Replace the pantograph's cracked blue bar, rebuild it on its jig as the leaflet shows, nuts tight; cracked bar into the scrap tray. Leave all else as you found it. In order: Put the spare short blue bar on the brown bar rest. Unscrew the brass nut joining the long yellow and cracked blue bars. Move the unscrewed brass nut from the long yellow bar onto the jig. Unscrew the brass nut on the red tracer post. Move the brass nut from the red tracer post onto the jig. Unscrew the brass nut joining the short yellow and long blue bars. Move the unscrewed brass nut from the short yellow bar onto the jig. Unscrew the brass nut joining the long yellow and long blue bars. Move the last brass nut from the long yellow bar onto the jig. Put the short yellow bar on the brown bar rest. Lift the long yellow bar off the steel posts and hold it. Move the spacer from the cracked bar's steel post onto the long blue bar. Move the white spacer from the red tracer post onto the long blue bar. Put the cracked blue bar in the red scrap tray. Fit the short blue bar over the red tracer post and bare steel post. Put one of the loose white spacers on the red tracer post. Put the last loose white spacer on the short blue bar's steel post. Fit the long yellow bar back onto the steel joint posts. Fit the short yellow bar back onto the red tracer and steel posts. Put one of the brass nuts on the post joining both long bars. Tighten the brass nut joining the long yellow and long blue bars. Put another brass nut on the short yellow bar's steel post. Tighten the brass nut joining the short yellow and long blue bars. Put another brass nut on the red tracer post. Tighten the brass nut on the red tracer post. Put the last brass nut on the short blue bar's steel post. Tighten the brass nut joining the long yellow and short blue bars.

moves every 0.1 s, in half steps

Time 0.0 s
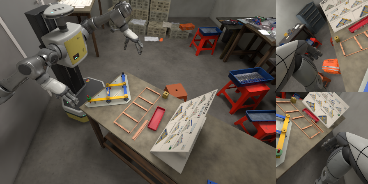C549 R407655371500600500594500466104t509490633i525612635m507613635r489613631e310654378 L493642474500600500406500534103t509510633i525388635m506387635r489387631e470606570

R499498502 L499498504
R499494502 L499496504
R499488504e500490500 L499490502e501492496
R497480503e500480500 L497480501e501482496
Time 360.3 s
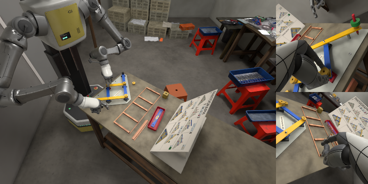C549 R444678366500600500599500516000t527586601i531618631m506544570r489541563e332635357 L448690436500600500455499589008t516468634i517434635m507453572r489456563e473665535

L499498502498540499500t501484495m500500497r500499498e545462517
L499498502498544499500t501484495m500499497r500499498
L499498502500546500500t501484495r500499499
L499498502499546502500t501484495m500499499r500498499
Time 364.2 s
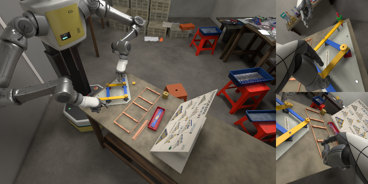C549 R443678368500600500597500524000t527586601i531618631m506544570r489541563e331634356 L474683446499600500514500599021t514476634i516423636m507453580r489457571e500629555

R483502524500472500500 L577500534501468498500
R482502530500468500500 L578498533501468498500
R479502531500468500500 L572504531500468500500
R480502529500468500500 L564514528501472498500
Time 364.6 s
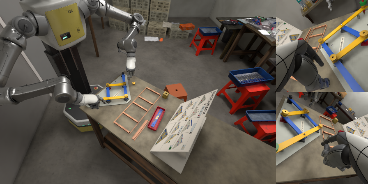C549 R439679374500600500589500545000t527586601i531618631m506544570r489541563e330630355 L490684452499600500490500600021t514476634i516423636m507453580r489457571e499626564

R480502529500466500500 L545522522499480497500
R480502529502466501500 L521528511
R480502529502466501500 L505524504
R480502529502468501500 L498510499
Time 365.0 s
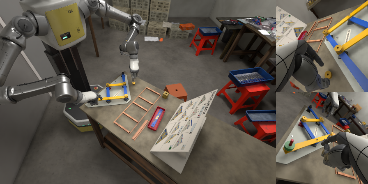C549 R435680380501600500575500566000t527586601i531618631m506544570r489541563e330627353 L495689454500600500484500599021t514476634i516423636m507453580r489457571e496629567

R480502529500468500500
R482502528500470500500
R486502523499476502500
R490500516501484503500
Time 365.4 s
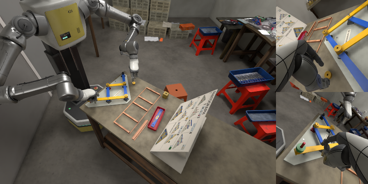C549 R431681385500600500560500580000t527586601i531618631m506544570r489541563e332626352 L495689454500600500484500599021t514476634i516423636m507453580r489457571e496629567

R493500508502490501500
hold
R497498501 L497498501500498500500
hold
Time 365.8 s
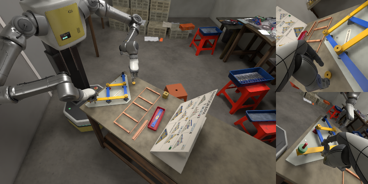C549 R431681386500600500558500582000t527586601i531618631m506544570r489541563e332626352 L494689454500600500483500599021t514476634i516423636m507453580r489457571e496630567

hold
L506500502
L514500503
L516498503
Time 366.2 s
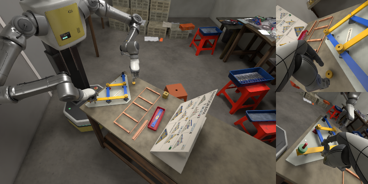C549 R431681386500600500558500581000t527586601i531618631m506544570r489541563e332626352 L496689454500600500484500599021t514476634i516423636m507453580r489457571e496629567

L516496503
hold
L501498503
hold
hold
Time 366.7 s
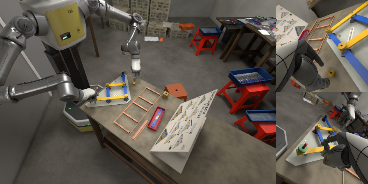C549 R431681386500600500558500581000t527586601i531618631m506544570r489541563e332626352 L498689455500600500483500599021t514476634i516423636m507453580r489457571e497628568

L499512497
L496526494
L494540492
L495546490501502498500
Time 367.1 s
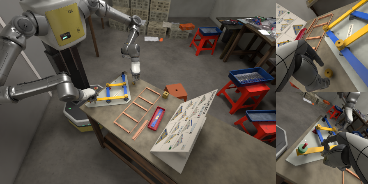C549 R431681386500600500558500581000t527586601i531618631m506544570r489541563e332626352 L497696453500600500484500599021t514476634i516423636m507453580r489457571e495632566

L496540494
L498526499
L499512502
L497502501
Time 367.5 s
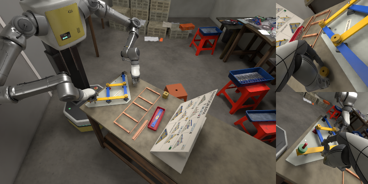C549 R431681386500600500558500581000t527586601i531618631m506544570r489541563e332626352 L497701452500600500484500599021t514476634i516423636m507453580r489457571e494636564

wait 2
Li500503500
Lt501496501i500506500
Li500506500
Lt501496500i500506499
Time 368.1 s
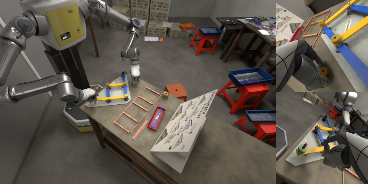C549 R431681386500600500558500581000t527586601i531618631m506544570r489541563e332626352 L497701452500600500484500599018t515474634i517427636m507453580r489457571e494636564

Lt501494500i500506500
Li500506500
Lt501496500i500505500
Lt500498499i500503499
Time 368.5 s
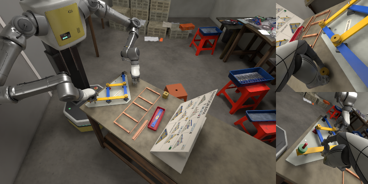C549 R431681386500600500558500581000t527586601i531618631m506544570r489541563e332626352 L497701452500600500484500599010t515469635i516433636m507453580r489457571e494636564

Lt500494498i501507498m500500499r500500499
Lt501489497i502511497m500500496r500500497
Lt501488497i502511497
Lt501487497i502512496m500500497r500500497
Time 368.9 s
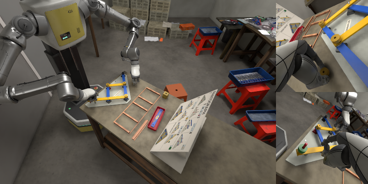C549 R431681386500600500558500581000t527586601i531618631m506544570r489541563e332626352 L497701452500600500484500599009t515469634i517434636m507453577r489457568e494636564

Lt501487497m500500497r500500497
Lt501487497m500500497r500500497
Lt501487497m500500497r500500497
R499500502 L499496502t501488497m500500497r500499497
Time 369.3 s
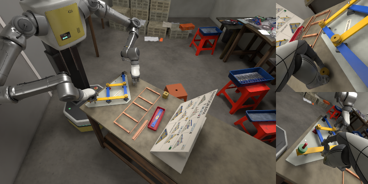C549 R431681386500600500558500581000t527586601i531618631m506544570r489541563e332626352 L497701452500600500484500599009t515469634i517434635m507453573r489457565e494636564

R499510502 L499482502t501488497m500500497r500499497
R499522502 L498462499
R497536501 L496434499t501488497m500500497r500499498
R497546501 L492418493
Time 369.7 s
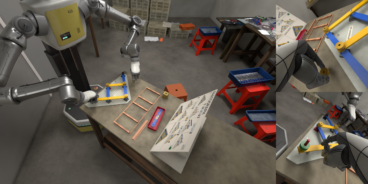C549 R431687386500600501558499581000t527586601i531618631m506544570r489541563e332628353 L497691452501600500484500599009t515469634i517434635m507453570r489455562e496632565

R497542501 L469434468e522480465
R499532502 L445462439t501488497m500499498r500499499e514512433
R497526501 L431482422e504536413
R497522501 L426492418e497542404
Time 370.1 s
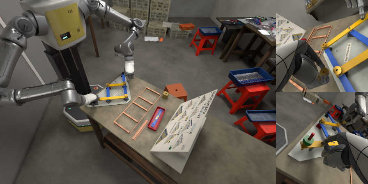C549 R431692386501600502558498581000t527586601i532621630m506544570r489541563e332632355 L485683439501600500484500599009t515469634i517434635m507452567r489454561e498633553

L426496418e491542402
L426498418499500502500e485538400
Ri498496502 L428498421e481534401
R499514504i498495502 L428496421e477528399
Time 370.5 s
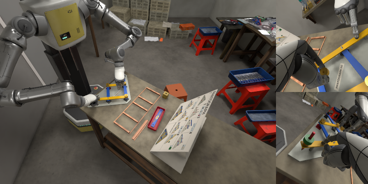C549 R431693386502600504558495581000t527586601i532622630m506544570r489541563e332633355 L471683423500600501484499599009t515469634i517434635m507452567r489454561e495641532

Ri498495502 L429496423e472524402
Ri498494503 L435496430e471518412
L452496448e476512435
Ri497493503 L469496466e483506456
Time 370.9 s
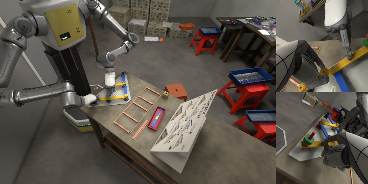C549 R431693386503600504558495581000t527586601i532622630m506544570r489541563e332633355 L457683408500600501484499599009t515469634i517434635m507452567r489454561e489645514

L486498485e492502480
hold
Ri497492503 L501498503
hold
Ri497492503
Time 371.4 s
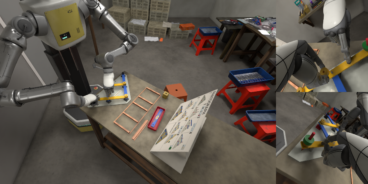C549 R431693386503600505558495582000t527586601i531620630m506544570r489541563e332633355 L455683406500600500484500599009t515469634i517434635m507452567r489454561e488645511

Ri497491503
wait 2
Ri497490503 L502500501
Ri497490504
L501498503
hold
Ri497489504 L496504499
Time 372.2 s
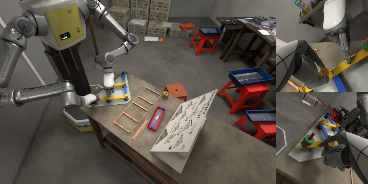C549 R431693386503600505558495582000t527586601i531620631m506544570r489541563e332633355 L456683406500600500484500599009t515469634i517434635m507452567r489454561e488645511

L490512492
L488516492
L491518495
L496516499
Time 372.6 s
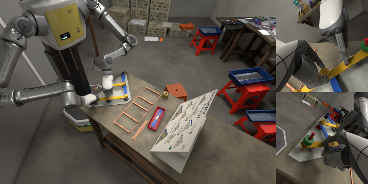C549 R431693386503600505558495582000t527586601i531620631m506544570r489541563e332633355 L454686405500600500484500599009t515469634i517434635m507452567r489454561e486647510

hold
Ri497489503
hold
Ri496488503
hold
L500500500
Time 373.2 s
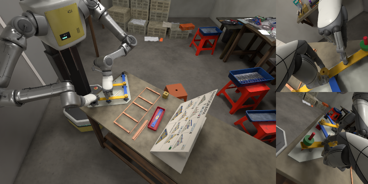C549 R431693386503600505558495582000t527586601i531620630m506544570r489541563e332633355 L453687404500600500484500599009t515469634i517434635m507452567r489454561e486648510

Ri496487504 L501500498
hold
Ri497486505
hold
hold
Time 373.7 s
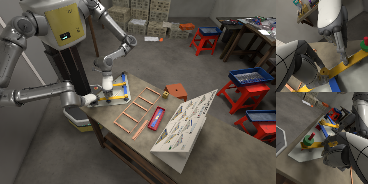C549 R431693386503600505558495582000t527586601i531619631m506544570r489541563e332633355 L453687404500600500484500599009t515469634i517434635m507452567r489454561e486648510

L501502503
L501504504
L501508504t502487497i501510497
L499508502
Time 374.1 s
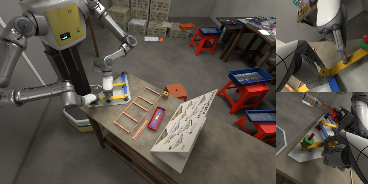C549 R431693386503600505558495582000t527586601i531619631m506544570r489541563e332633355 L454689404500600500484500599009t515468634i517434635m507452567r489454561e486648510

hold
hold
Ri496486504 L502500501
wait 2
Ri497485504 Lt502490498i501508498
Lt500497499i500503499
Lt500501500i500499500
hold
Li500499500
Lt500501500i500499500
Lt500503500i500497500
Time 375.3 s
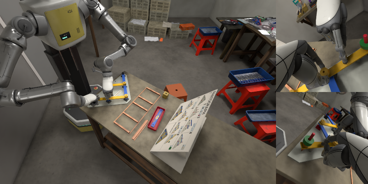C549 R431693386503600505558495582000t527586601i531619631m506544570r489541563e332633355 L454689404500600500484500599013t515471635i517432636m507452567r489454561e485648510

Lt499506500i500493500m500501503r500501503
Lt499508500i500490500m500501504r500501506
Lt499509500i500488500m500501509r500501506
Ri496485505 Lt499510500i500488500m500501508r500501506
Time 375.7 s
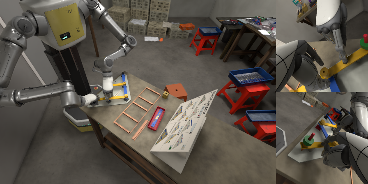C549 R431693386503600505558495582000t527586601i531619631m506544570r489541563e332633355 L454689404500600500484500599027t514480635i517420636m507453574r489455566e485648510

Lt499509500i500489500m500500507r500501505
Lm500500504r500501504
hold
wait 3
L499500504
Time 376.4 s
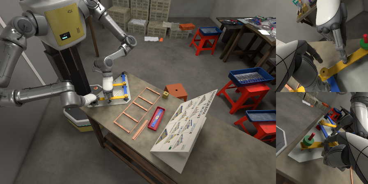C549 R431693386503600505558494582000t527586601i531619631m506544570r489541563e332633355 L454689404500600500484500599039t512487635i517411636m507453580r489456571e485648510

Ri497486504 L500500506
L500500506
L500500506
Ri497485504 L499502508
